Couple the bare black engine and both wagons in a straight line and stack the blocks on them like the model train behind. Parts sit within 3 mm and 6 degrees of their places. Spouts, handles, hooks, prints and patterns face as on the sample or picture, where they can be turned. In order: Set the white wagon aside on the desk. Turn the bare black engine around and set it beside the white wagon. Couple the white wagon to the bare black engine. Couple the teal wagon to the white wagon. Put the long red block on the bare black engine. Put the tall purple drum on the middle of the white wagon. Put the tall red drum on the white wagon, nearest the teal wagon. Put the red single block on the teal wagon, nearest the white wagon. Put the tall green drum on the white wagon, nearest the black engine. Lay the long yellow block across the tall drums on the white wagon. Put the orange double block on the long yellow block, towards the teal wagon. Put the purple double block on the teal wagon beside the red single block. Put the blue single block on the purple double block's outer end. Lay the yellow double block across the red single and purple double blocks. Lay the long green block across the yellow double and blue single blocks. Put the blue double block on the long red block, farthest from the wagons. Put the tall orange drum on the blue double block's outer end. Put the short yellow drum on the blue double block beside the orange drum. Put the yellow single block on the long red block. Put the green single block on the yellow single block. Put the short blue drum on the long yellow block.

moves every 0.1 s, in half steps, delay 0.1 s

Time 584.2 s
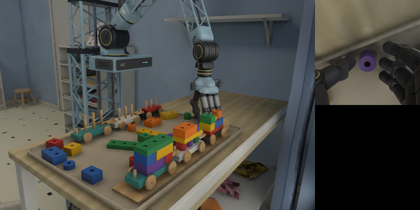C515 R554576507501600499545499411033t500470676i530539678m500526678r470539678e516413563

hold
Rt500503500m500494500
Rt500505500m500492499
Rt500507500m500489498
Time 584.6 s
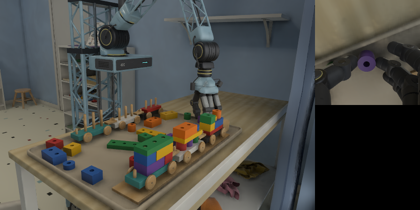C515 R554576507501600499545499411028t500472676i530542678m500523679r470542678e516413563

Rt500508500m500488498
Rt500509499m500487496
Rt500510498m500485495
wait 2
R498490499
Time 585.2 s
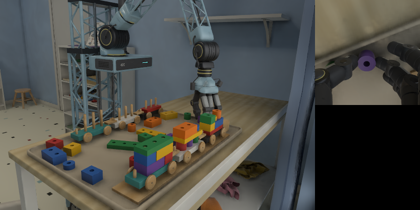C515 R553576507501600499545499411026t500473677i530542678m500522680r470542678e516413563

R494478499
R473466497500498500500
R446462493500496500500
R415462489500490500500
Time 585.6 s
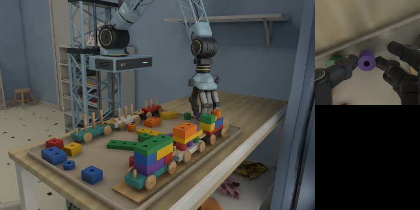C515 R548570506501600499546499411026t500473677i530542678m500522680r470542678e511408564

R393462485502482501500
R382464485502478501500
R378466483502478501500
R379470486502480501500
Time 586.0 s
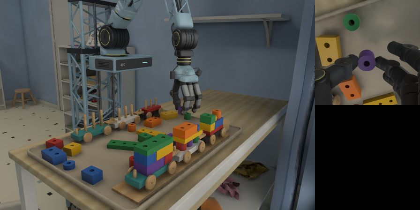C515 R522562502501600499559499420026t500473677i530542678m500522680r470542678e495398561

R378470485502480501500
R379468486500478500500
R380468484499478502500
R378470483501478503500e433474503
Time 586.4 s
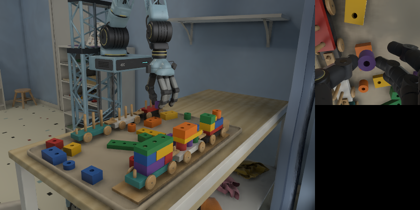C515 R500556499501600499570498429026t500473677i530542678m500522680r470542678e477391560

R380472484501480503500
R390478486502484501500
R405486488502488501500
R434500490
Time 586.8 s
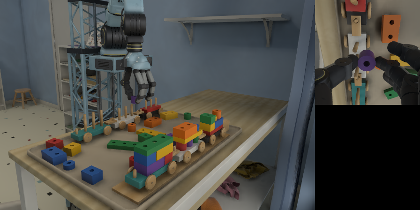C515 R477552496501600500578499438026t500473677i530542678m500522680r470542678e464387560

R463508494499498502500
R486508498
hold
hold
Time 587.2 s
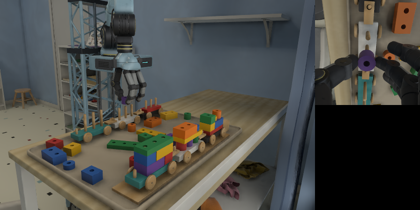C515 R472553495501600500579499438026t500473677i530542678m500522680r470542678e462388559

hold
R502504501
R502510501
R502514501
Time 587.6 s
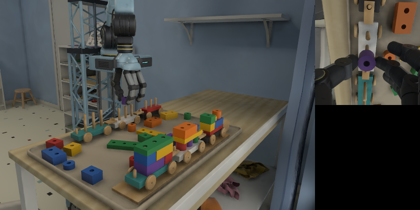C515 R472554495500600500579500438026t500473677i530542678m500522680r470542678e462388558

R501518498
R500526500
R500536500
R500544500
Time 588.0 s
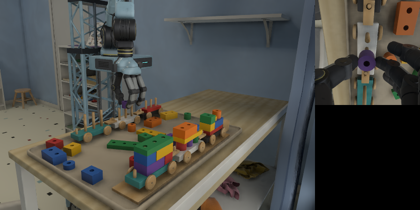C515 R472559495500600500579500438026t500473677i530542678m500522680r470542678e463391554

R500546500
R499542502
R500532500
R500516500
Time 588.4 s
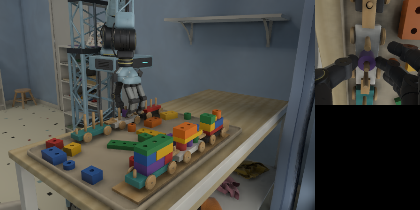C515 R472568495500600500579500438026t500473677i530542678m500522680r470542678e465396547

hold
hold
hold
Rt500500499m500499499
R500498500
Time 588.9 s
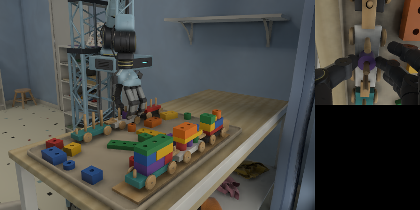C515 R472568495500600500579499438027t500473677i530542678m500523680r470542678e465396547

Rt500499500m500499500
R500498500i500501500m500499500r500501500
Ri500502500m500501500r500502500
R499498502t500499500
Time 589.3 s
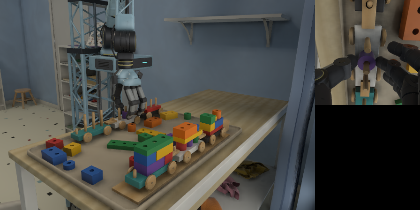C515 R472568495500600500579499438030t500471677i530543678m500524680r470543678e465396547

R500488500t500497500i500504500m500503500r500504500
R501476498t500492499i500507500m500507499r500507500
R503452488500502500500t500488499i500510500m500512499r500510500
R505436474500508500500t500487499i500510500m500515499r500510500
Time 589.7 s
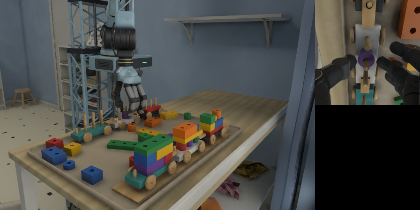C515 R472563494500600500579499438042t500465677i530549678m500530679r470549678e464393551

R509438445500524500500t500491499i500506500r500506500
R514458419500542500500i500502500r500502500
R520488395500558500500i500499500r500499500
R523512385500566500500i500498500r500498500
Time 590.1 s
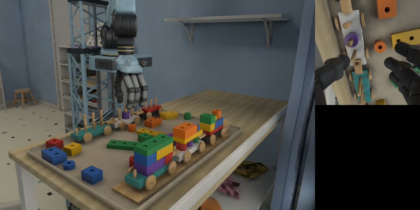C515 R475554479501600500559499419062t500456676i530555678m500541679r470555678e468394551

R522524381500570500500i500497500r500497500
R521528380500570500500i500497500r500497500
R520528382497570501500i500496500r500496500
R522530383497570501500
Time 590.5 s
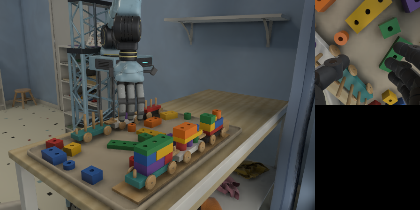C515 R480559454500600501512501401063t500456676i530551678m500542679r470551678e479409537

R522530383496570500500i500497500r500497500
R521530380496570498500i500497500r500497500
R520528382498570499500i500497500r500497500
R519530384497568501500i500496500r500496500
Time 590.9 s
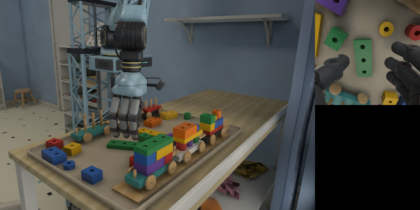C515 R484565430500600501462500407063t500456676i530548678m500542679r470548678e487429524

R519528394497556501500
R517524409496542500500i500496500r500496500
R510516434496524498500
R505510460i500497500r500497500
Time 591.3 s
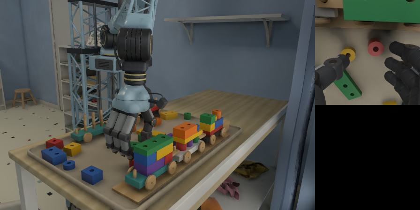C515 R488570411499600500435500424063t500456676i530544678m500542679r470544678e489448514

R502504481i500497500
R501500494498500499500i500498500r500498500
hold
hold
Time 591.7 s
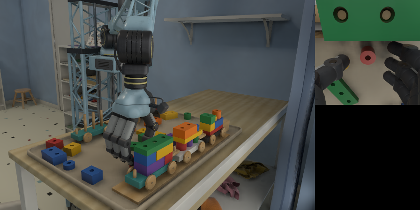C515 R489570409499600500434499425063t500456676i530542678m500542679r470542678e489451513

hold
hold
R500512500t500504500i500497500m500496500r500497500
R498522499t500505500i500495500m500494500r500495500
R498528499t500505500i500495500r500495500
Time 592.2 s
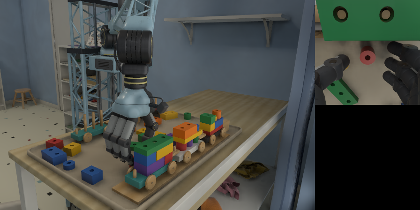C515 R488572409500600499434499424060t500457676i530541678m500540679r470541678e489452512

R498524499t500505500i500495500m500494500r500495500
R500516500t500505500i500495500r500495500
Rt500501500i500499500m500498500r500499500
Rt500508498i500496499m500495498r500496499
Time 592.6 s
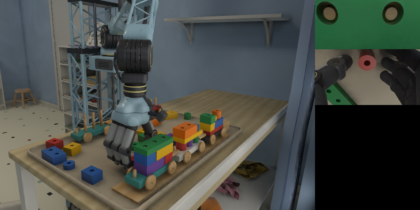C515 R488576409499600500434499424048t500462676i530535678m500534679r470535678e488454512

Rt500502500i500498500m500499500r500498500
Rt500510500i500499500m500490500r500499500
Ri500501500m500490500r500501500
Rm500490500
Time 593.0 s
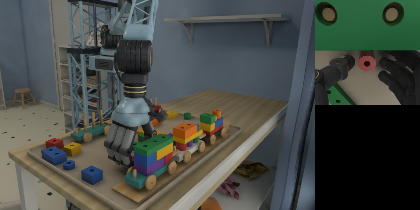C515 R488576409500600499434499424033t500470676i530533678m500526678r470533678e488454512

Ri500501500r500501500
Rt500503500m500495500
Rt500505500m500492499
Rt500506499m500490498
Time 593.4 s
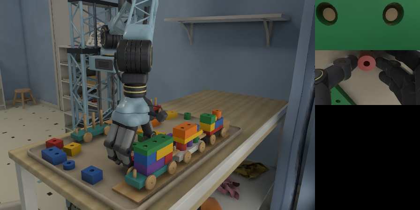C515 R488576409500600499434499424028t500472676i530534678m500523679r470534678e488454512

Rt500507499m500488497
Rt500508498m500487495
Rt500509497
hold
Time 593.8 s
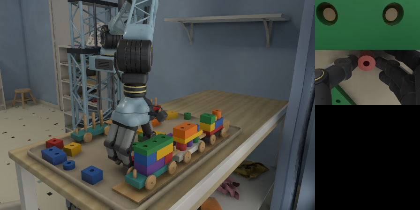C515 R488576409500600499434499424026t500473676i530534678m500522679r470534678e488454512

hold
R499488502
R499474506500502500500
R493456525500508500500e515456526
R486448551500516500500
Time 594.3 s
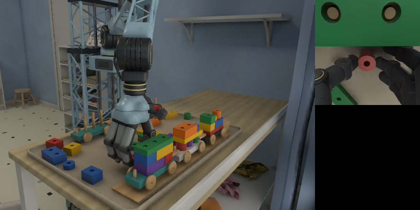C515 R488572409500600499434499425026t500473676i530534678m500522679r470534678e489449514

R478448580500538500500
R471458603500558500500
R469470618502570501500
R469476620502572501500
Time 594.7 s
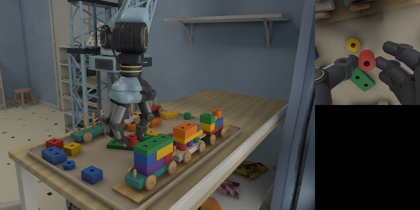C515 R483563427500600499414499449026t500473676i530534678m500522679r470534678e495431527

R467480619502572501500
R467480619502572501500
R469480620502572501500
R469480620502572501500
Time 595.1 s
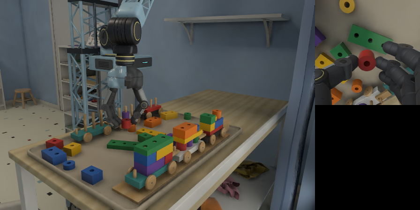C515 R476559452500600499400500498026t500473676i530534678m500522679r470534678e500417542

R469480620504574502500e526456569
R469480618504572500500e524460568
R472482606503560499500
R475486590502544501500
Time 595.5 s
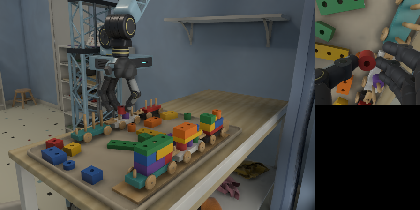C515 R469554478501600499414501551026t500473676i530534678m500522679r470534678e503407556

R480490564502526501500
R489494539
R494498517
hold
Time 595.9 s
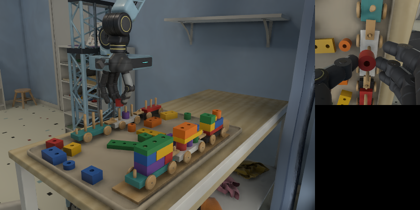C515 R466553488501600499421501561026t500473676i530534678m500522679r470534678e502402562

R502500501502500501500
R500500500
hold
R500504500501500503500
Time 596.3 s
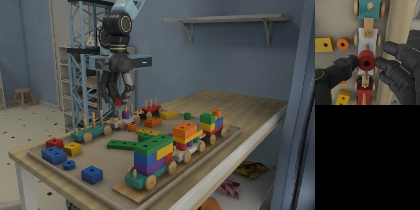C515 R466553488500600500421500561026t500473676i530534678m500522679r470534678e503403562

R499510502
R500516500502502501500
R498520499
R500528500500500500500
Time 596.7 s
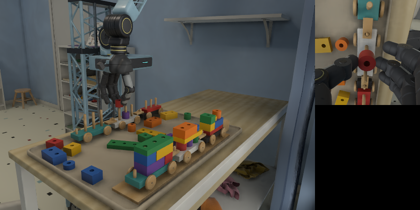C515 R466555488499600501421499562026t500473676i530534678m500522679r470534678e504405560

R499536502
R499542502
R500546500
R500540500
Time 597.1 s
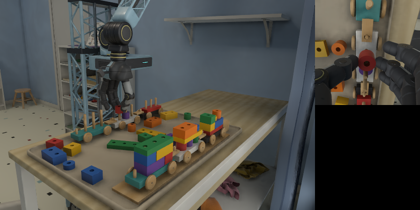C515 R466563488499600501421499562026t500473676i530534678m500522679r470534678e504409554

R500530500
R500516500
hold
R499500502
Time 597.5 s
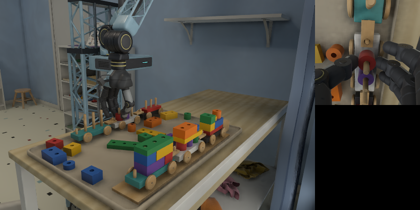C515 R466569488499600501421499562026t500473676i530534678m500522679r470534678e505411552

hold
R500500500t500501500m500499500
R500498500t500501500
Rt500499500m500499500
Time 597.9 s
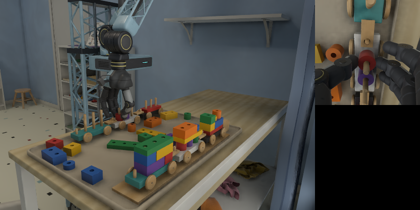C515 R466568488499600501421499562028t500472676i530534678m500524679r470534678e504411552

R500498500i500501500m500500499r500501500
Ri500502500r500502500
Rt500499500m500501500
R500498500t500497500i500504500m500503500r500504500
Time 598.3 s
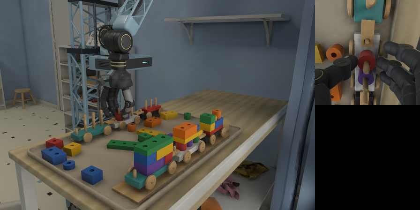C515 R466568488499600501421499562030t500471676i530535678m500524679r470535678e504411552

R498492499t500491499i500507500m500509500r500507500
R494484493t500489499i500508500m500513499r500508500
R480480476500498500500
R461484454500496500500t500495500i500502500r500502500
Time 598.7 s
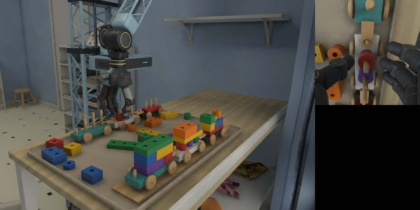C515 R464565486499600501421499561050t500462676i530543678m500535678r470543678e503410552

R441492432502494501500i500499500r500499500
R427498417501490503500i500498500r500498500
R422500410501488503500i500497500r500497500e467542431
R420504410501488503500i500497500r500497500e463546431
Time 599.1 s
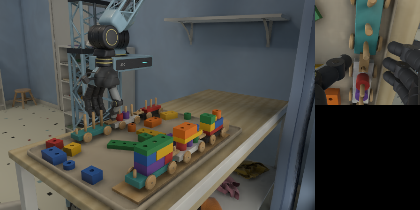C515 R450564470498600502417497556055t500460676i530542678m500538678r470542678e497417540

R420506410499488502500i500497500r500497500e457548430
R421506408499486502500i500497500r500497500
R423506409499486502500
R424508411499488502500
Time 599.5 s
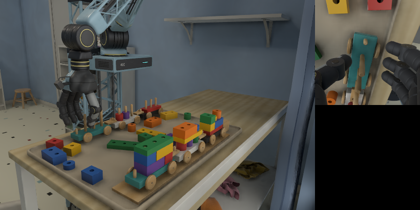C515 R434566451496600503412495548055t500460676i530539678m500538678r470539678e488427526

R430512421499490502500
R442516435499492502500
R463520455
R480518476
